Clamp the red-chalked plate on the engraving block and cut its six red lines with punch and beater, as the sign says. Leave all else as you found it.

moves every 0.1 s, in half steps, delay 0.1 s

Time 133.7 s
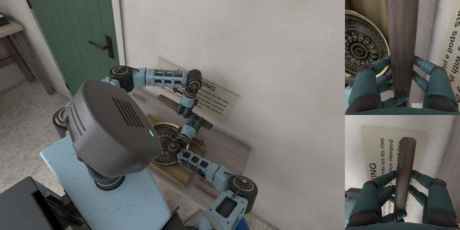C552 R556679382555500583509599494022t518484631i519522631m481519630r481479631e574649286 L539679394499600500556501583030t518523630i519477631m481477631r481523631e463632392

Rt500483500i500513500m500514501r500487500
Rt500488500i500508500m500510501r500492500
Rt500495500i500502500r500497500
hold
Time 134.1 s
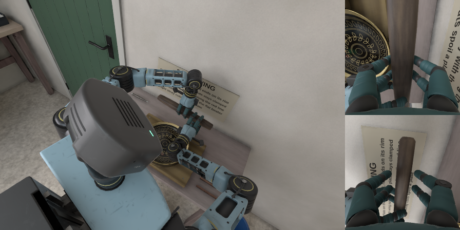C552 R555679382555500583509599494047t518469631i519532631m481530631r481469631e574649286 L539679394499600500556501583030t518523630i519477631m481477631r481523631e463632392

Rt500501500
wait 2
R492500488
R484498475
R469498452e506500489
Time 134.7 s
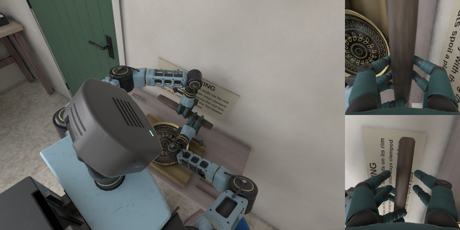C552 R555679381555500583509599494046t519469631i519532631m481531631r481469631e574649286 L539679394499600500556501583030t518523630i519477631m481477631r481523631e463632392

R464494430t500494500i500506500m500506500r500494500e512500482 L498498499
R488482413502500501500t500482500i500518500m500518500r500482500e530488460 L503510500500496500500
R523466405t500474500i500526500m500526500r500474500 L507526503500490500500
R564450405 L517554508500478500500
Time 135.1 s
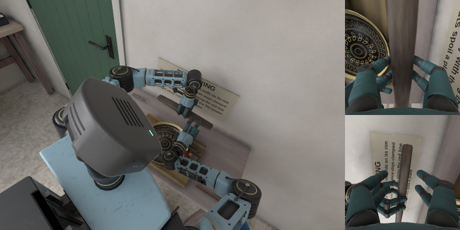C552 R551678370555500584509599494066t519458631i519541631m481540632r481460632e576648283 L540680394500600499555501584030t518523630i519477631m481477631r481523631e463632392

R588442407 L526582516500468500500
R593440416m500506499 L531600519503462500500
R587444427e540440383 L532606521503460500500
R565456445 L523596516501468498500
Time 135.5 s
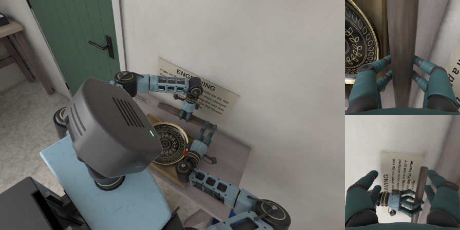C552 R565669356555500584508599494099t519442631i519557631m481557631r481443631e587640265 L544694397499600499539501592030t518523630i519477631m481477631r481523631e467636389

R544470461 L514582511501478498500
R523482478 L503566505
L500552500
L498538499
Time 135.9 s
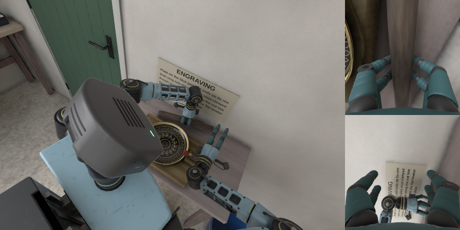C552 R573664350555500584508599494099t519442631i519558631m481558631r481443631e590634252 L547708399499600499527501596030t518523630i519477631m481477631r481523631e472642385

L498528499t500494499i500509497m500510498r500491497
Lt500498499i500503499m500503499r500497499
Lt500501500i500499500m500499500r500501500
Lt500503500i500497500m500497500r500503500
